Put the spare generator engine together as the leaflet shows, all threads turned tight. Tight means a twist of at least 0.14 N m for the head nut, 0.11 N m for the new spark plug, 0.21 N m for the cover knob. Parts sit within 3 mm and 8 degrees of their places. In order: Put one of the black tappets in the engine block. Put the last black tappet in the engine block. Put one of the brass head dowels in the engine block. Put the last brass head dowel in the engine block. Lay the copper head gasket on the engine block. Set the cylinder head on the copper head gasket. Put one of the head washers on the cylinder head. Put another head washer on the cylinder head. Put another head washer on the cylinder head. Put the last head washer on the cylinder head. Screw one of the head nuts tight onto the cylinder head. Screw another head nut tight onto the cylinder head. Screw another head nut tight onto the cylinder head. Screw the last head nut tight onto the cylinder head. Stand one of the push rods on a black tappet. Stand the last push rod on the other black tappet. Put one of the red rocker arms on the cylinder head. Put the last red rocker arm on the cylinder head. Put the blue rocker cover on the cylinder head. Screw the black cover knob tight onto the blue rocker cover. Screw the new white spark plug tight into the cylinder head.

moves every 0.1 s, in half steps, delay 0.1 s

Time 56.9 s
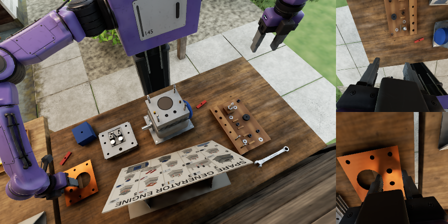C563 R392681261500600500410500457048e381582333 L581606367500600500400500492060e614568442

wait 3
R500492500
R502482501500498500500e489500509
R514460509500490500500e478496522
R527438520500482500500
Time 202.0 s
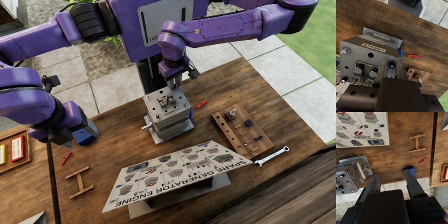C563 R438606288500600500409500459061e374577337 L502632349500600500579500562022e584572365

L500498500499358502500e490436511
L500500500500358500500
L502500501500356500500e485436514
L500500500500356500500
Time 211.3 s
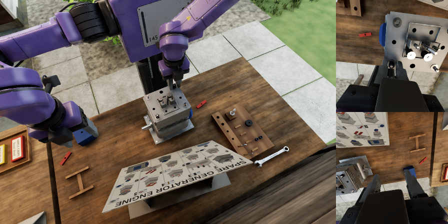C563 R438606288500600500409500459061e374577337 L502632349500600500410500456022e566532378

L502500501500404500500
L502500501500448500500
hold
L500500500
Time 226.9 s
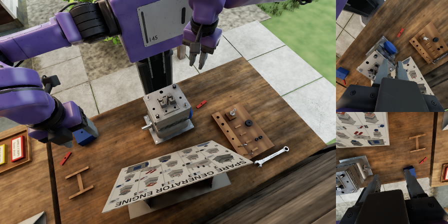C563 R438606288500600500409500459061e374577337 L523604350499600500591500459022e599560381

L571454508501378498500e527442588
L573458508501378498500e523448588
L577462509501378498500e520458589
L580466508502378501500e517466586
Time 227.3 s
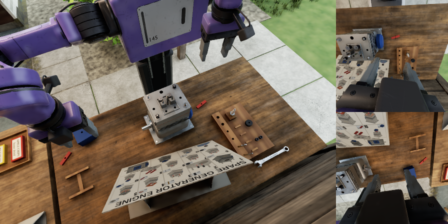C563 R438606288500600500409500459061e374577337 L535596352500600500596500529060e605549396

L582472509502378501500e515474586
L582478507501378498500e513482579
L583486510501378498500
L584492508501378498500
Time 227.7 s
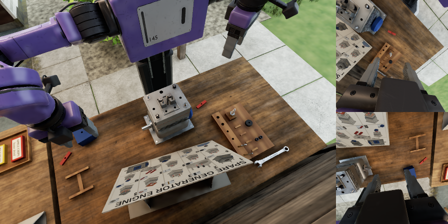C563 R438606288500600500409500459061e374577337 L549592353499600500553501585060e608545411

L585498510503378499500
L585504510503378499500e509506560
L583514510501378498500
L584522508501378498500
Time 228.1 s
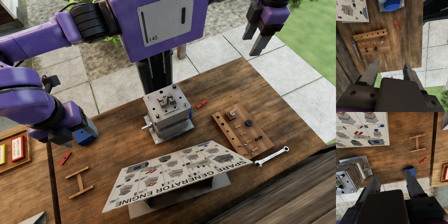C563 R438606288500600500409500459061e374577337 L563591354499600500484500599060e609544423

L580530506501378498500
L578536508501378498500e509520541
L571542508501378498500e509524535
L567548508501380498500e516538529
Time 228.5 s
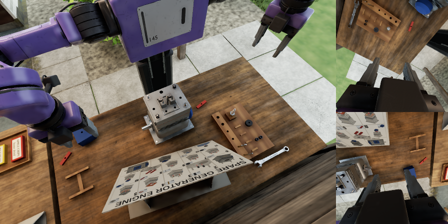C563 R438606288500600500409500459061e374577337 L576597356499600500423500564060e611547431

L555550506502392501500e514536520
L540546505500410500500e512530515
L524532504500442500500
L510516501
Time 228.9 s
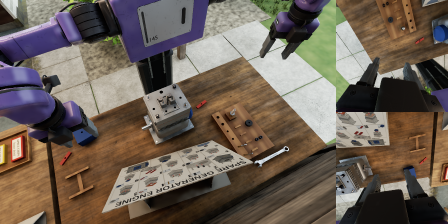C563 R438606288500600500409500459061e374577337 L586605356499600500400499508060e614553435

hold
hold
hold
hold
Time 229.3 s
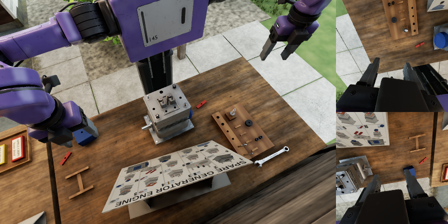C563 R438606288500600500409500459061e374576337 L586606357499600500400499500060e614554436

B504500500
B516500500
B528500500
B532500500
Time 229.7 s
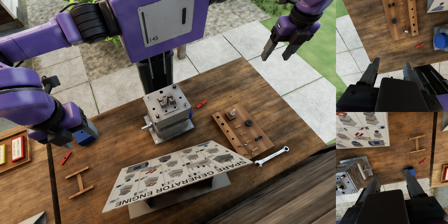C563 R439605286500600499409500459061e375577335 L587605355500600499400500501060e615554434

B523500500
hold
hold
hold
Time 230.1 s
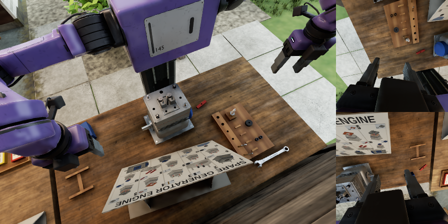C563 R444607276500600501409500459061e379576326 L592607344499600501400499501060e619554425

hold
hold
hold
hold
